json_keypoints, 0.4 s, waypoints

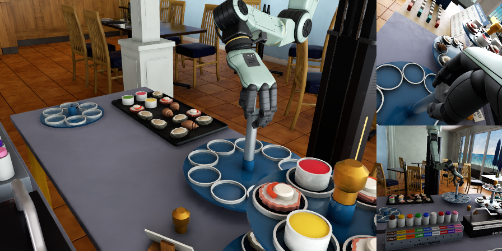R 529 383 198, 1 0 -100, -9 100 0, 31, tips 20 31 148, 30 81 150, 8 81 150, -14 49 79. Base. Camera 903 1034 517, -27 -86 -43, -96 29 1
{"arm": {"points": [528.1, 383.1, 318.5, 531.5, 357.7, 198.5, 526.9, 408.7, 198.5], "thumb": [19.5, 31.0, 148.3], "index": [30.5, 81.4, 149.9], "middle": [7.6, 81.3, 150.2], "ring": [-13.6, 48.6, 79.3]}, "base": [0.0, 0.0, 0.000]}

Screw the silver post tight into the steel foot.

{"arm": {"points": [528.2, 383.2, 318.4, 546.3, 364.2, 198.6, 512.1, 402.8, 198.3], "thumb": [19.7, 30.4, 148.3], "index": [30.4, 81.3, 149.9], "middle": [7.6, 81.2, 150.2], "ring": [-13.6, 48.9, 78.6]}, "base": [0.1, 0.0, 0.000]}
